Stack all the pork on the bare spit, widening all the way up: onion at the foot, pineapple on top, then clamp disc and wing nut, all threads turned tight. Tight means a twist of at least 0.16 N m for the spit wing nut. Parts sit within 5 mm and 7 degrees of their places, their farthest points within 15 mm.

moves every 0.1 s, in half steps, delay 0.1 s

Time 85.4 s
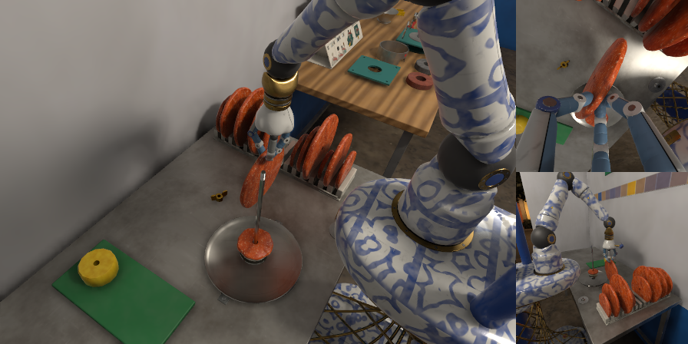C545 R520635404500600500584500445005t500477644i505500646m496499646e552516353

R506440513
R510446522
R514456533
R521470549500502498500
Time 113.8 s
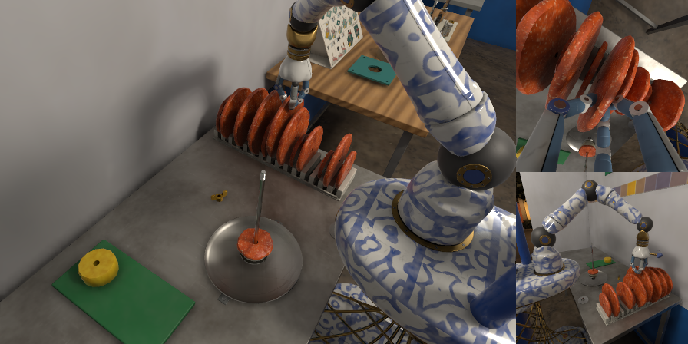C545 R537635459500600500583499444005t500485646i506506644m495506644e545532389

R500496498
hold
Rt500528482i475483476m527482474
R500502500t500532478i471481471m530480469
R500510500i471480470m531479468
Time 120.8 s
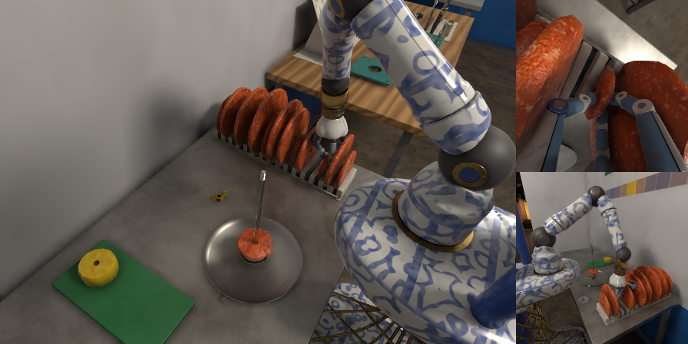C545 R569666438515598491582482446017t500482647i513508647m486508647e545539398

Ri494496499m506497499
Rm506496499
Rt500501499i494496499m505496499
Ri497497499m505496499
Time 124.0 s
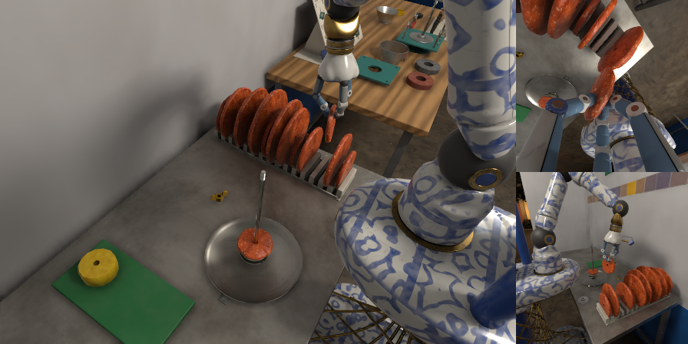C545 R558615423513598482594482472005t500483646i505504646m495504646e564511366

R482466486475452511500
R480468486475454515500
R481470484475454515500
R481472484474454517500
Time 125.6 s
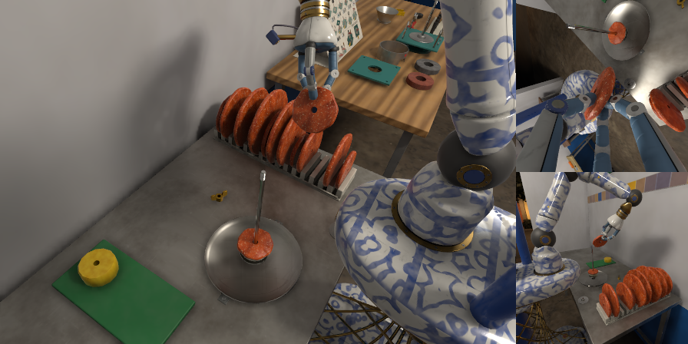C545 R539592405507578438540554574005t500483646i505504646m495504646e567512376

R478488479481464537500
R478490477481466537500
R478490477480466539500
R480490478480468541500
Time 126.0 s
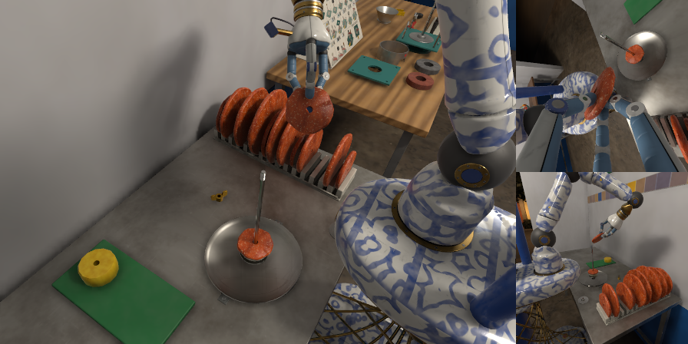C545 R534589400504571429504570571004t500483646i505504646m495504646e566513378

R480492480481468543500
R480494478481470545500
R480494478481472545500
R480494478483472546500
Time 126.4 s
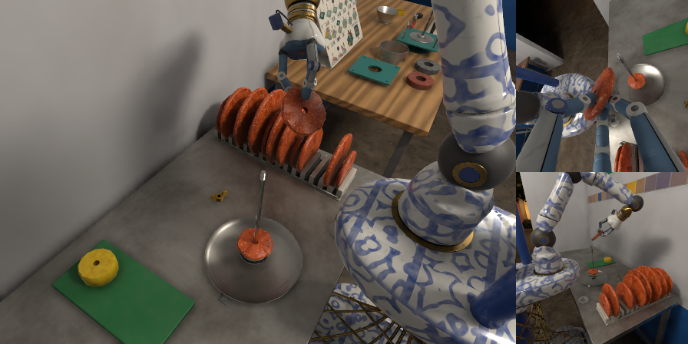C545 R530588395500562421465574558004t500483646i505504646m495504646e566514381

R480496480485474546500
R480496478484474548500
R482498478484476550500
R482500478484478550500
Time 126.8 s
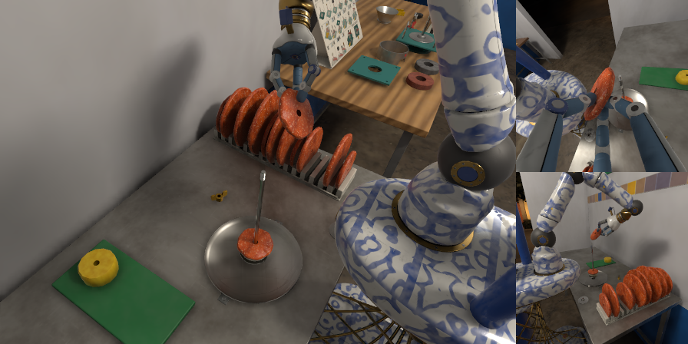C545 R525586390497552415432561540004t500483646i505504646m495504646e565515383

R483500480486480550500
R483500480488482551500
R485502481488482553500
R485502481488484553500
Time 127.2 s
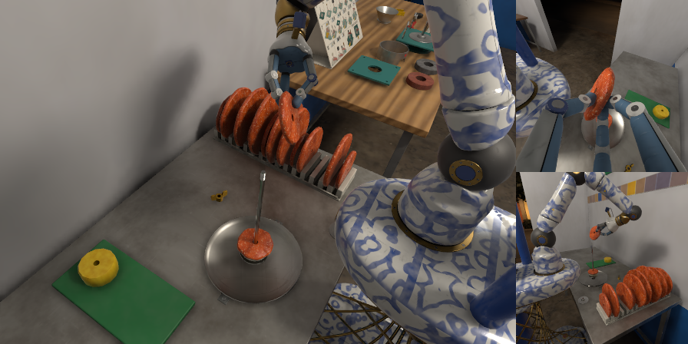C545 R521586386492542410409534524004t500483646i505504646m495504646e565516386

R485504481488486551500
R487506481490486551500e492510511
R487506481490488553500e490510510
R486508479492490553500
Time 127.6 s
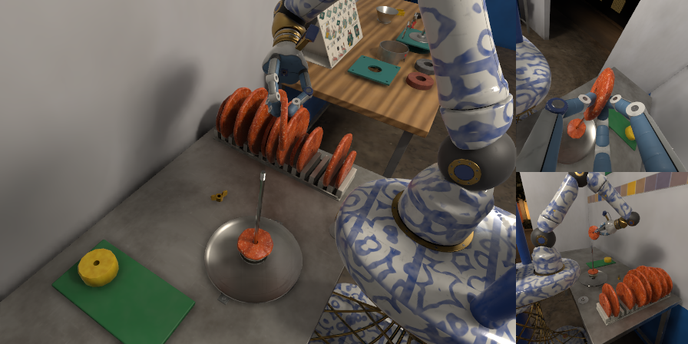C545 R518587382489532406401499512004t500483646i505504646m495504646e564518389

R486510479492492553500
R489512482492494553500
R491514484493494554500
R493514486495496554500
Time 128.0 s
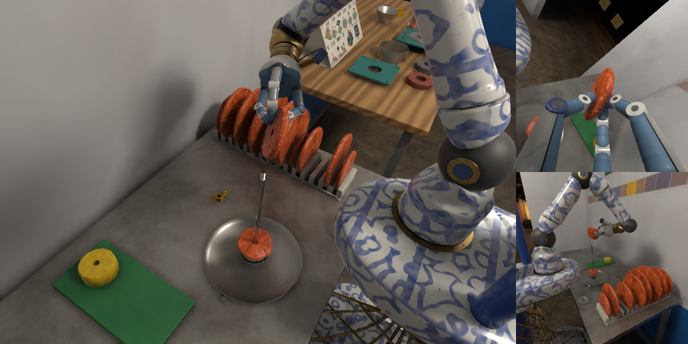C545 R515589378484521404408462507004t500483646i505504646m495504646e563520392

R494514487495498554500
R496516489495498554500
R498516489495500556500
R498518491497502555500
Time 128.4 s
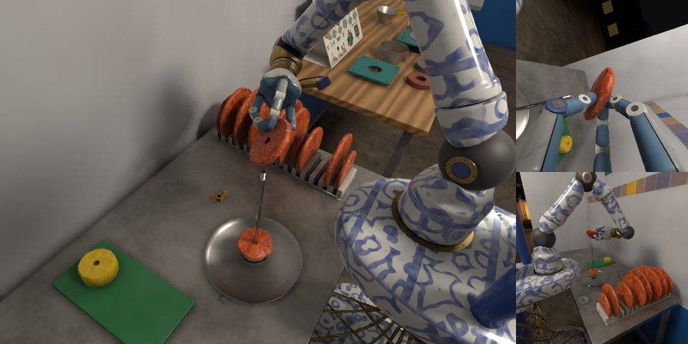C545 R514592375480511403430429507004t500483646i505504646m495504646e562524396

R500520490497502555500
R502522492497504556500
R501522494499506555500
R503524494500508553500
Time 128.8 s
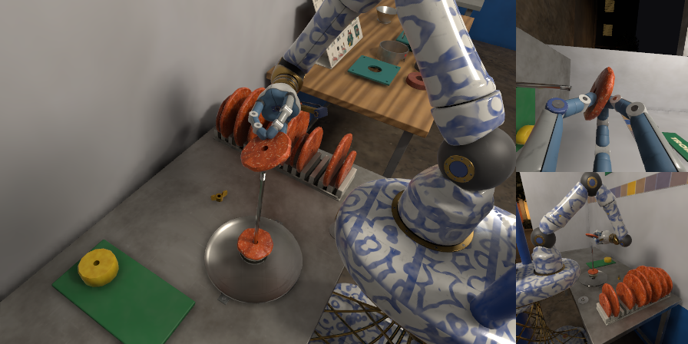C545 R514597373475500403463408510004t500483646i505504646m495504646e562528403

R504524493500508551500e512532541
R503524494500506543500e521534547
R502520498500506533500e524532543
R502514498500504520500e515522527
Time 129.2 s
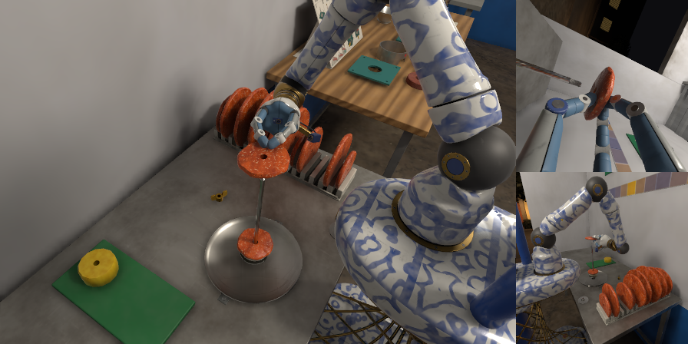C545 R514601372472491404496401510004t500483646i505504646m495504646e564535411

R502510500
R500504500502500502500
hold
hold
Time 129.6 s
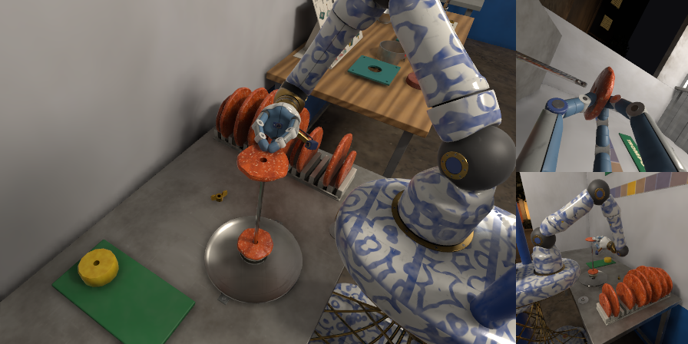C545 R514603372472490405503401510004t500483646i505504646m495504646e566538415

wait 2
R502502500
R502504498
R502508498500500498500
R500510498
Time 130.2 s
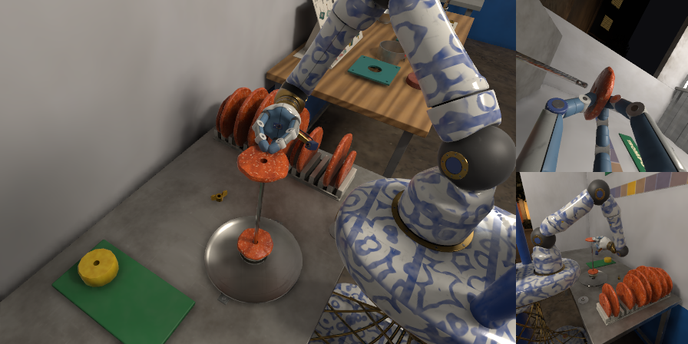C545 R514604372471490405503401510004t500483646i505504646m495504646e566538415

R502510500502500498500
R502512500
R502512498
R500512498
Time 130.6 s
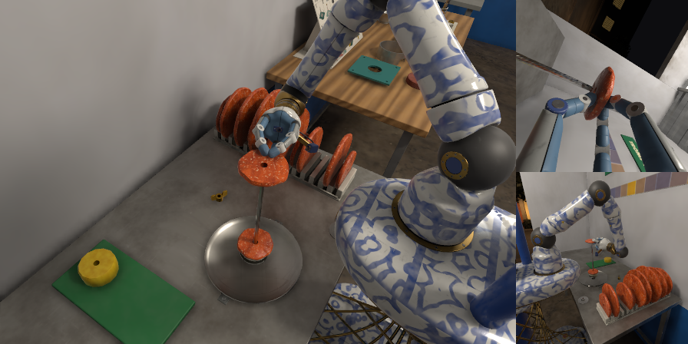C545 R515606371471491405502400509004t500483646i505504646m495504646e566539415

R500508500504500499500
R500504500507500497500
R500500498513500496500
R500502498517500495500
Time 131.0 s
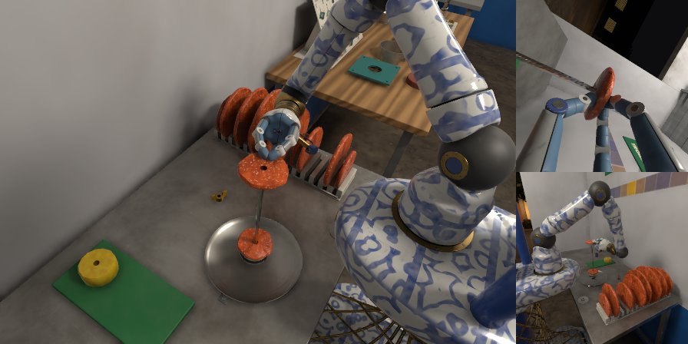C545 R515608371471495404501400505004t500483646i505504646m495504646e565540415

R498502498522500494500
R498502498522500492500
R498504498522500494500
R498506498522500494500
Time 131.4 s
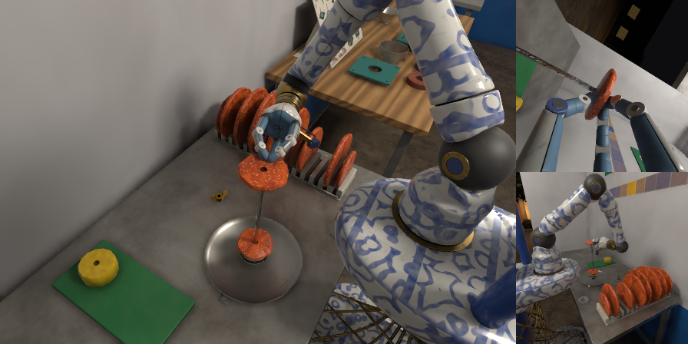C545 R515608371471509405496400491005t500483646i505505646m495505645e566533410

R498506500517500495500
R498504500513500496500
hold
R500502500
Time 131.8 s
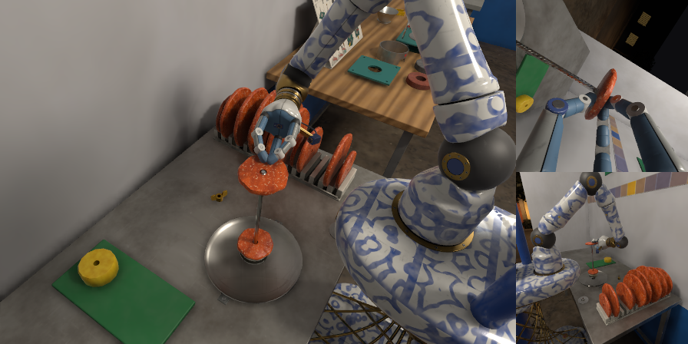C545 R515609371472520406494402481005t500483646i505505646m495505645e567528406

R500502500502500498500
hold
hold
Rt500511495i488492492m512492492
Rt500499500i499500500m501500500
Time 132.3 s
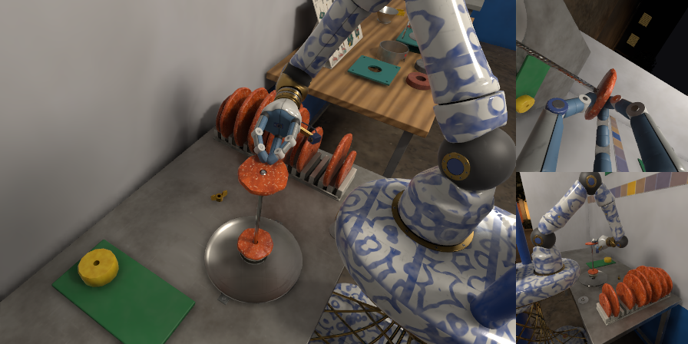C545 R515609371472520406493402481004t500483646i505505646m495505645e567528405

Ri501500500m499500500
Rt500499500i501501500m499501500
Rt500499499i501500499m499500499
Rt500498499i502501499m498501499
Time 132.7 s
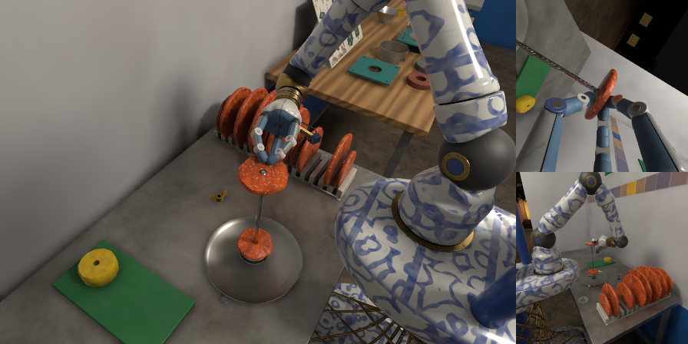C545 R515609371472521406493402480010t500480647i507507647m493506646e567528405

Rt500491499i511505500m488505500
Rt500487500i517508500m482508500
Rt500483501i521510501m479510501
Rt500483501i520510501m481510501
